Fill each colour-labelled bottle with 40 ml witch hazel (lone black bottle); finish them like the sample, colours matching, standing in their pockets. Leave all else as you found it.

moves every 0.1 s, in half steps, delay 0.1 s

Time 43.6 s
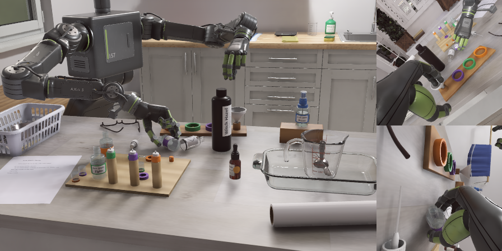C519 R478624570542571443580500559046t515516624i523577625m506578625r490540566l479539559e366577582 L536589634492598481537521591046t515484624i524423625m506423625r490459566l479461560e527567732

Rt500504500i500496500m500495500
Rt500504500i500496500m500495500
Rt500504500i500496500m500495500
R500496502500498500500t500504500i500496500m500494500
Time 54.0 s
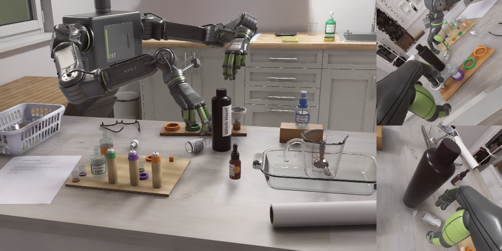C519 R501612562504600504561501421054t515512625i524581625m507582626r490540566l479539560e409582585 L536589635492598481537521591046t515484624i524423625m506423625r490459566l479461560e527567732

hold
hold
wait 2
R498508502500502500500
R500520502
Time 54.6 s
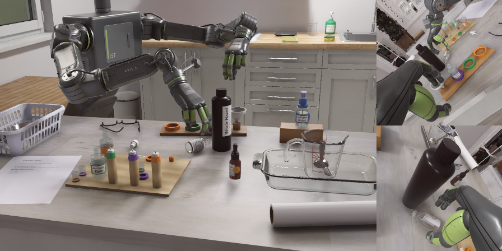C519 R501612561504600503561500421054t515512625i524581625m507582626r490540566l479539560e409582585 L536589635492598481537521591046t515484624i524423625m506423625r490459566l479461560e527567732

R500530500498504502500
R500536500
R500534502498502502500
R498528500
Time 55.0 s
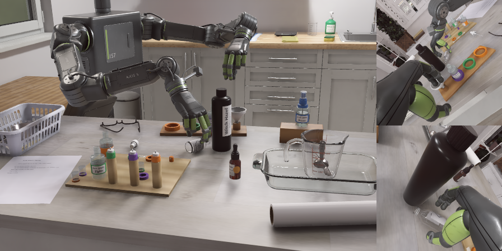C519 R502619561503600503560500420054t515512625i524581625m507582626r490540566l479539560e410585586 L536589635492598481537521591046t515484624i524423625m506423625r490459566l479461560e527567732

R498522502
R498518502
hold
hold
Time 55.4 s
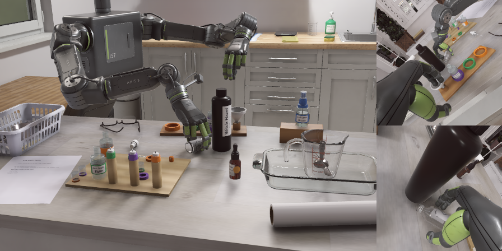C519 R502624561502600502559500419054t515512625i524581625m507582626r490540566l479539560e410587587 L536589635492598481537521591046t515484624i524423625m506423625r490459566l479461560e527567732

R498498502
hold
Rt500505500i500495501m500494500
hold
Ri500495500m500494500
Rt500504500i500494500m500494500
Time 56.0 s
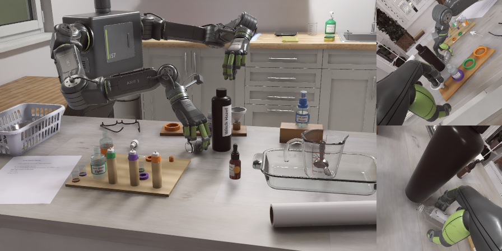C519 R502624561502600502559500419046t515516625i524577626m507577626r490540566l479539560e409587587 L536589635492598481537521591046t515484624i524423625m506423625r490459566l479461560e527567732

R498496502500498500500t500504500i500493500m500494500
Rt500504500i500494500m500494500
R500496500500498498500t500504500i500493500m500494500
Rt500505500i500493500m500494500
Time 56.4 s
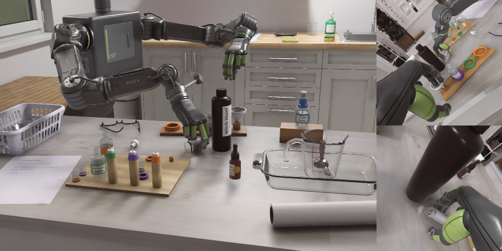C519 R502624561502600502560500420035t515520625i524570626m507570626r490540566l479539560e409587587 L536589635492598481537521591046t515484624i524423625m506423625r490459566l479461560e527567732

R498498502500498500500t499500500i500493500m500497500
Rt500509498i499496498m499496498l500500499
R498496502t501518495i499493497m499493496r500500497l500500497
R496486502t503527493i498491497m499490496
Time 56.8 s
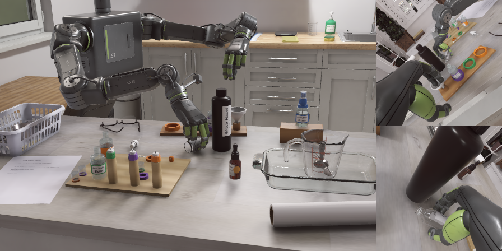C519 R502624561503600502561500421032t515520625i524567626m506567626r490540566l479539559e409587587 L536589635492598481537521591046t515484624i524423625m506423625r490459566l479461560e527567732

R493474505t503524494i499489497m500490496r500500497
R487468510500498500500t502523494i498488497m500488496r500500497l501501498
R481470510500492500500i498487496l501501498
R481478508500478500500r500500497l501501498
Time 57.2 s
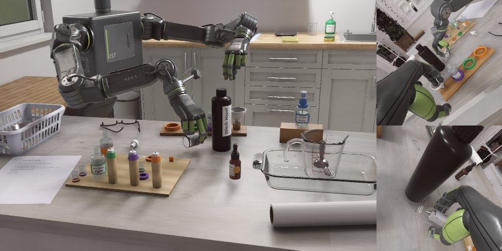C519 R500619562503600502562500422030t515523624i524568626m507568625r490540562l479540556e408586586 L536589635492598481537521591046t515484624i524423625m506423625r490459566l479461560e527567732

R481490506500468500500r500500497l500500498e470490488
R483496508500464500500e468488488
R481496508500464500500i499488497m499489496r500501497l500500498e469494492
R479496509500464498500
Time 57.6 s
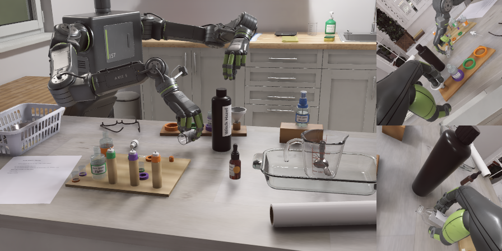C519 R496618564502600503579500438030t515522624i523567625m507567625r491540559l479540553e401584584 L536589635492598481537521591046t515484624i524423625m506423625r490459566l479461560e527567732

R479498509500464500500
R479498509500464500500r499501499l500501499
R481496508502464500500
R479498509502464500500
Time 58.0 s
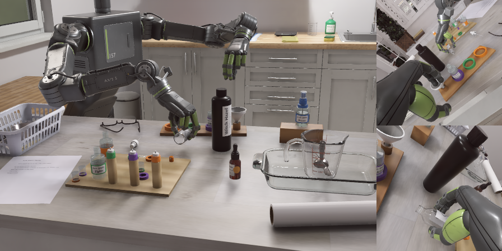C519 R492618565501600503592500462030t515522624i524567626m506567625r490541557l479541552e395584582 L536589635492598481537521591046t515484624i524423625m506423625r490459566l479461560e527567732

R479498509500464500500r500501499l500501499
R479498509500464500500
R481498508500466500500
R481498508500466500500
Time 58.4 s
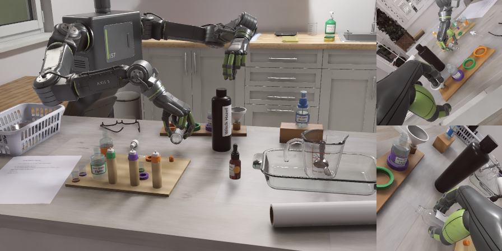C519 R487618567500600504599500488030t515522624i524567626m506567625r490542556l478542551e391583582 L536589634492598481537521591046t515484624i524423625m506423625r490459566l479461560e527567732

R481500508500468500500
R481506510500476500500
R479510511500486500500
R479514511500492500500
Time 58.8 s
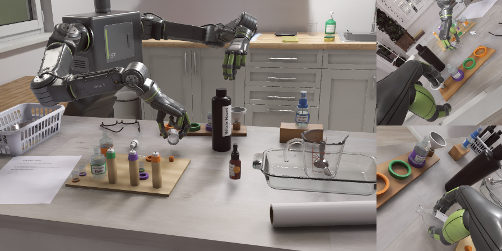C519 R484619568500600504600500508030t515522624i524567626m506567625r490542556l478542551e389583581 L536589634492598481537521591046t515484624i524423625m506423625r490459566l479461560e527567732

R481514508
R489508505
hold
hold
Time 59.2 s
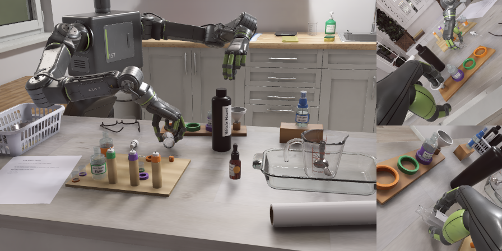C519 R480622569500600504599500511030t515522624i524567626m506567625r490542556l478542551e385584582 L536589634492598481537521591046t515484624i524423625m506423625r490459566l479461560e527567732

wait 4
R500496504
hold
hold
hold
R500500502
R500504502
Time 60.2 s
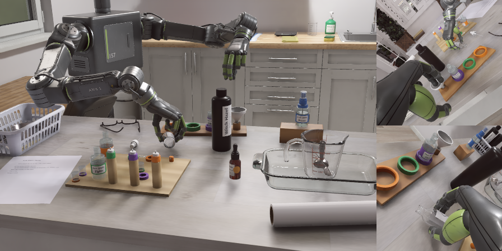C519 R481622569500600504599500511030t515522624i524567626m506567625r490542556l478542551e385584582 L536589634492598481537521591046t515484624i524423625m506423625r490459566l479461560e527567732

R498508502
R498508502
R498506502
R498504502
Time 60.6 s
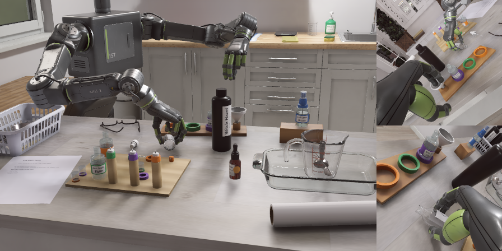C519 R481624569500600504599500511030t515522624i524567626m506567625r490542556l478542551e385585582 L536589634492598481537521591046t515484624i524423625m506423625r490459566l479461560e527567732

R498502502
hold
R498496502
hold
R500498502
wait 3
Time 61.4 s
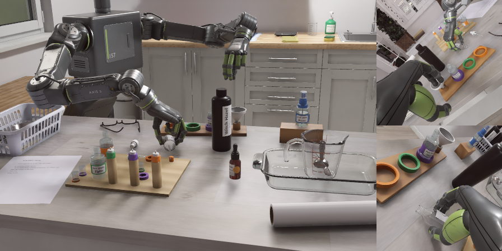C519 R481624569500600504599500511030t515522624i524567626m506567625r490542556l478542551e385585582 L536589634492598481537521591046t515484624i524423625m506423625r490459566l479461560e527567732

Rt500513497i499493498m500494498
Rt500501500i500499500m500499500
Rt500498500i500502500m500502500
R498498502496500500500t500496500i500504500m500504500
R497500504482506498500t500492500i500511500m500511500r500499502l500499501
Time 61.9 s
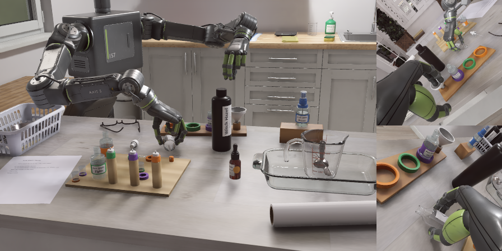C519 R481624569500600503599500511034t515520624i524569626m506569626r490542556l478542551e385585582 L536589634492598481537521591046t515484624i524423625m506423625r490459566l479461560e527567732

R495498507465512496500t500491500i500511500m500511500r500499504l500498503
R495498509457508495500t500496500i500508500m500507500r500498507l501498506
R499498510455502495500i500502500r500499506l500499503
R499500510455500497500t500502500l500500502
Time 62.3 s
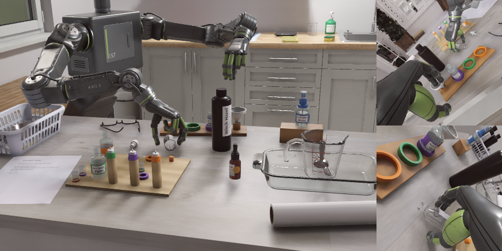C519 R480624569501598482600500506052t515512624i524579626m506579626r490541560l478540554e381584582 L536589634492598481537521591046t515484624i524423625m506423625r490459566l479461560e527567732

R499500510455500497500r500500502l500500502
R499500508455500495500r500500502
R499500508455500495500r500500502
R499502508455500497500r500500502l500500502
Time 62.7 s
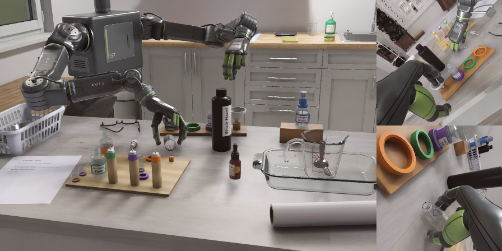C519 R480625570503585447600500506050t515514624i524579626m506580626r490540564l478540557e380587583 L536589635492598481537521591046t515484624i524423625m506423625r490459566l479461560e527567732

R499502508459500497500
R501500506473500497500
Rl501499501
hold
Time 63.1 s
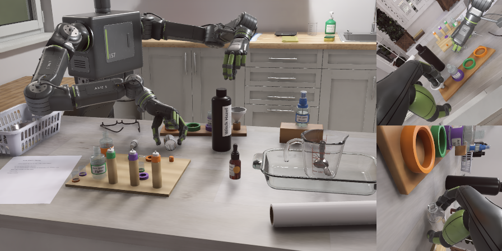C519 R480625570504569428600499506050t515514624i524579626m506580626r490540566l478540559e380591585 L536589635492598481537521591046t515484624i524423625m506423625r490459566l479461560e527567732

R498498502
Rt500505500i500495500m500495500
hold
R498498500500498500500t500505500i500494500m500494500
Rt500504500i500493500m500494500
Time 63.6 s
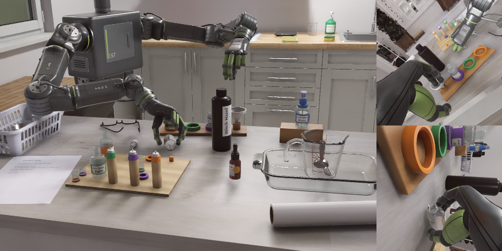C519 R480625570505569428600499506042t515518624i524575626m506575626r490540566l479539560e381591585 L536589635492598481537521591046t515484624i524423625m506423625r490459566l479461560e527567732

Rt500504500i500494500m500494500
R498496502500498500500t500504500i500493500m500494500
Rt500504500i500493500m500494500
Rt500499500i500496500m500500499
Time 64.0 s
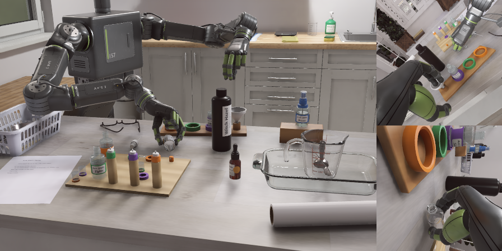C519 R480625570506569428600500507032t515521625i524568626m506569626r490540566l479539560e380591585 L536589635492598481537521591046t515484624i524423625m506423625r490459566l479461560e527567732

Rt500509498i499496498m500496498r500500499l500500499
R500488502t501519495i499493497m500493497r500500497l500500497
R500474502t502526493i499490496m500489496l501500497
R498460502t502523494i499489497r500500497
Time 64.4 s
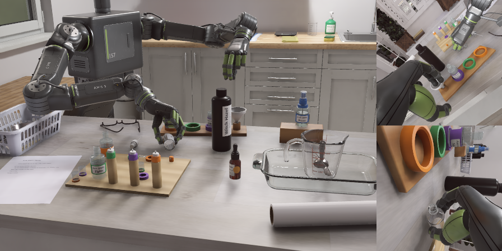C519 R480623570506569428600500507029t515523624i524567625m506568625r490540564l479539558e380591585 L536589634492598481537521591046t515484624i524423625m506423625r490459566l479461560e527567732

R498452502500502500500t502523494i498488497m499488496r500500497l501501497
R500456502r500500497
R500468502500502500500r500500497
R500482502r500500497l500500498
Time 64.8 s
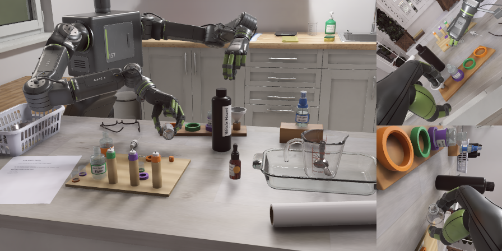C519 R480615570505570428600499506029t515523624i524566625m506567625r490540561l479540555e381588583 L536589635492598481537521591046t515484624i524423625m506423625r490459566l479461560e527567732

hold
R498498502m500489496r500501497l500500498
hold
hold
Ri499489497r499501499l500501499
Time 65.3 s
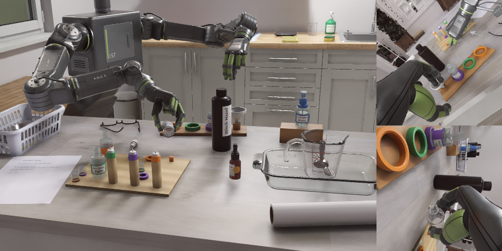C519 R480613570504570428600500506029t515523624i524566625m506567625r491541557l479540552e382587583 L536589635492598481537521591046t515484624i524423625m506423625r490459566l479461560e527567732

Re503484494
Re504468487
R500496502r500502499l500501499e504460485
Re502458486
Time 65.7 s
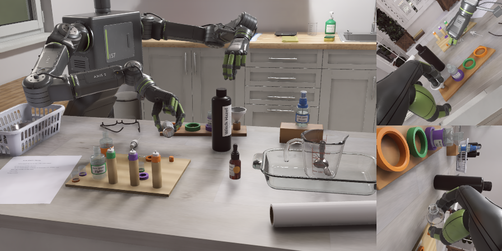C519 R480614570504570428600500506029t515523624i524566625m506567625r490541557l479541551e382584582 L536589635492598481537521591046t515484624i524423625m506423625r490459566l479461560e527567732

Re506456487
Re507460489
Re507462491
Re509464493
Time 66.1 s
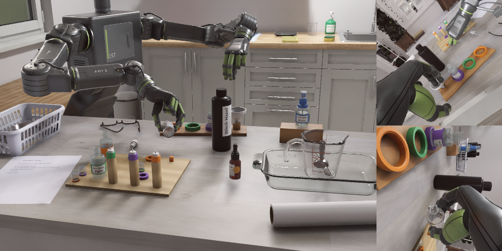C519 R480613570504570428600499506029t515523624i524566625m506567625r490543556l478542551e382575579 L536589635492598481537521591046t515484624i524423625m506423625r490459566l479461560e527567732

Re509462493
hold
hold
hold
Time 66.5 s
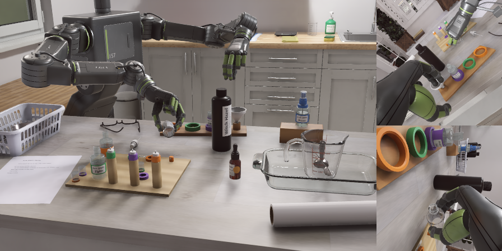C519 R480613570505570428600499506029t515523624i524566625m506567625r490543556l478542551e383568578 L536589635492598481537521591046t515484624i524423625m506423625r490459566l479461560e527567732

hold
R500496500504502500500
R502496498510504499500
R507494491520506496500
R510492487530508494500
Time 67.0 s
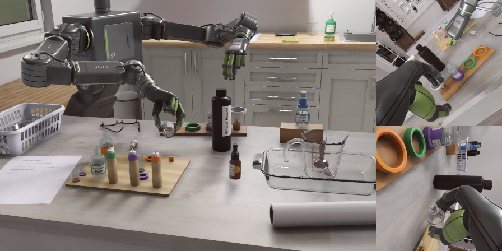C519 R481613570504572431600499504029t515523624i524566625m506567625r490543556l478542551e383567578 L536589635492598481537521591046t515484624i524423625m506423625r490459566l479461560e527567732

R512490484535510492500e498486498
R512492482539512491500
R512492482541512491500
R510494485541512491500
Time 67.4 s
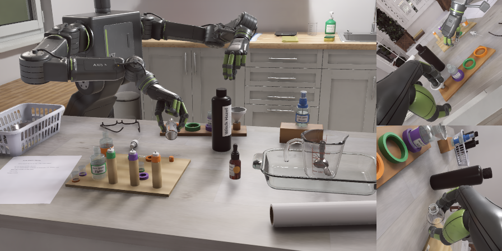C519 R483613567504585448600493497029t515523624i524566625m506567625r490543556l478542551e383565577 L536589634492598481537521591046t515484624i524423625m506423625r490459566l479461560e527567732

R510494485541512491500
R510494483541512491500
R510494485539512491500
R510494485539514491500
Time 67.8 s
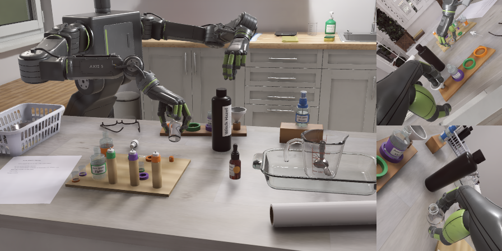C519 R486613564508598480598489484028t515523624i524566625m506567625r490543556l478542551e383565577 L536589634492598481537521591046t515484624i524423625m506423625r490459566l479461560e527567732

R508498485541514491500
R508498485541512491500
R506498487539512491500
R507498489539512491500
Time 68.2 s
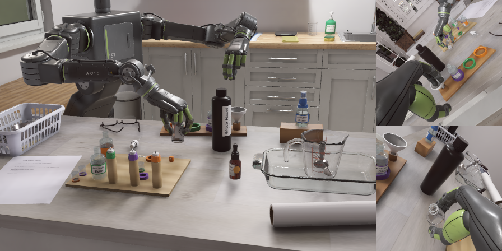C519 R488612561514598510595489471028t515523624i524566625m506567625r490543556l478542551e384567577 L536589634492598481537521591046t515484624i524423625m506423625r490459566l479461560e527567732

R506498487541512491500
R506500487541512491500
R507500489539512491500
R505500491537512491500e517514504
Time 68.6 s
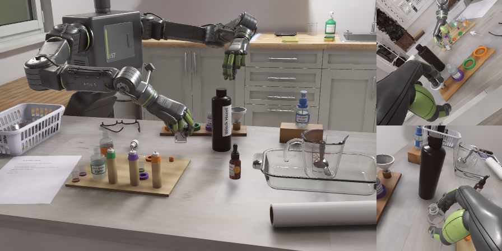C519 R490612558523590538591494459028t515523624i524566625m506567625r490543556l478542550e387571578 L536589634492598481537521591046t515484624i524423625m506423625r490459566l479461560e527567732

R503500494532510494500
R505498493524508495500
R514506484
R523514477504502500500
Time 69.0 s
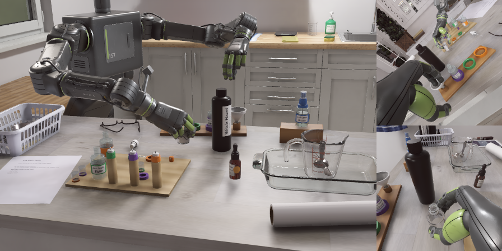C519 R492612557531577556588500452028t515523624i524566625m506567625r490543556l478542550e390574579 L536589634492598481537521591046t515484624i524423625m506423625r490459566l479461560e527567732

R520520485
R508522497
R498514502
hold
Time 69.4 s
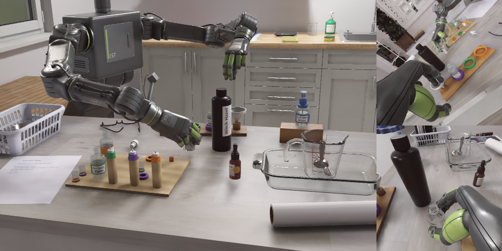C519 R496616553532575557587500451028t515523624i524566625m506567625r490543556l478542550e397576580 L536590634492598481537521591046t515484624i524423625m506423625r490459566l479461560e527567732

hold
hold
hold
R500498504500500502500
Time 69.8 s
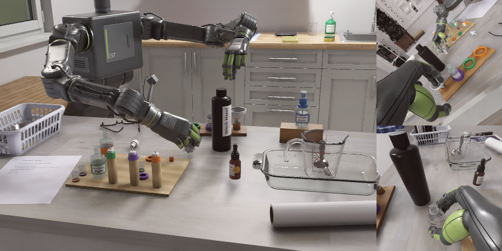C519 R495618553532576557587500451028t515523624i524566625m506567625r490543556l478542550e397577580 L536589634492598481537521591046t515484624i524423625m506423625r490459566l479461560e527567732

R500500504501500506500
R498502502501500506500
R498502502499500506500
R498504502
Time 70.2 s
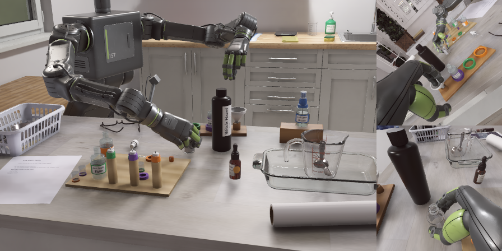C519 R495619553529576558587504451028t515523624i524566625m506567625r490543556l478542550e399576580 L536589634492598481537521591046t515484624i524423625m506423625r490459566l479461560e527567732

R500504504
R499506504
R499506504
R500506502
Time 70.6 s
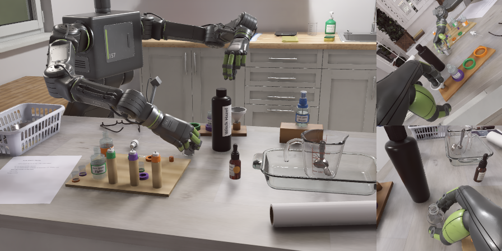C519 R495620553528577557587504451028t515523624i524566625m506567625r490543556l478542550e399576581 L536589634492598481537521591046t515484624i524423625m506423625r490459566l479461560e527567732

R500506502
R499496504
hold
hold
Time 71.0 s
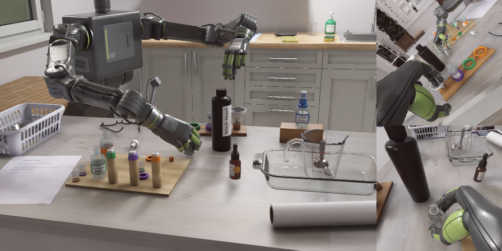C519 R495621553528577557587504451028t516523624i524566625m507567625r490543556l478542550e399577581 L536589635492598481537521591046t515484624i524423625m506423625r490459566l479461560e527567732

hold
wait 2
Rt500512497i499495498m500495498
R500498502500498500500t501500500i500499500m500499500
Rt500498500i500502500m500502500
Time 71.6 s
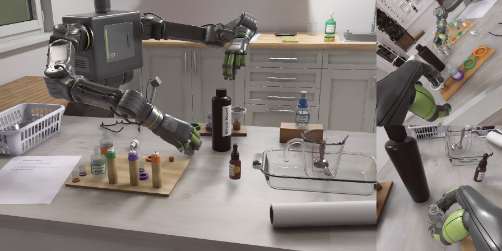C519 R495621553528577557587504451028t516523624i524566625m506567625r490543556l478542550e399577581 L536589634492598481537521591046t515484624i524423625m506423625r490459566l479461560e527567732

Rt500496500i500504500m500504500
R499496504500498500500t499491500i500514500m500512500r500499502l500499501
Rt499489500i500515500m500513500r500497503l500498505
Rt499494500i500510500m500509500r500499505l500499504
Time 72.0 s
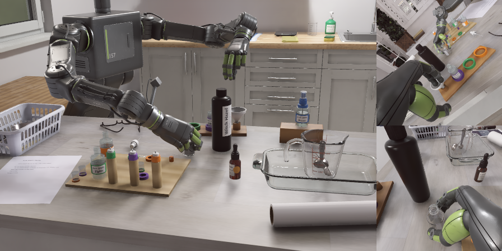C519 R495621553528577558588504452035t516519624i524569625m507570625r490543556l478542551e400577581 L536589634492598481537521591046t515484624i524423625m506423625r490459566l479461560e527567732

R500494502t500499500r500499503l501498504
R500484502r500501505l501499504
R498470502500498500500r500499505l501499504
R498448502r500499505
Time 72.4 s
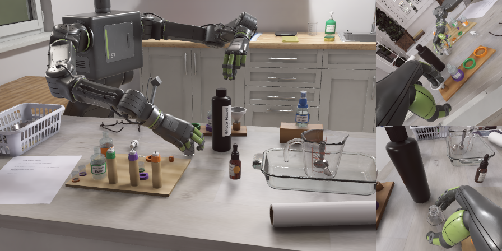C519 R496619553527577558588505453054t515512624i524581625m507581625r490541561l479539556e400576581 L536589634492598481537521591046t515484624i524423625m506423625r490459566l479461560e527567732

R499432504500500500500r500500502
R494426501r500500501l500500501
R485430496498498500500
R470446484486492502500
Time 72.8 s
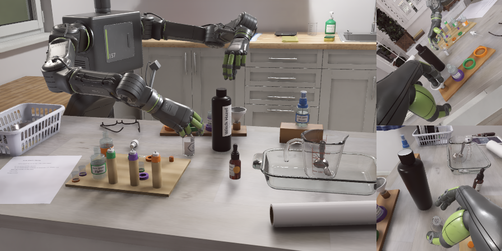C519 R495607553527577558588505453054t515512624i524581625m507581625r490541565l479539559e399571579 L536589634492598481537521591046t515484624i524423625m506423625r490459566l479461560e527567732

R450462474472484503500
R429478460462478505500e465472492
R416488452454476506500
R407492449452474506500
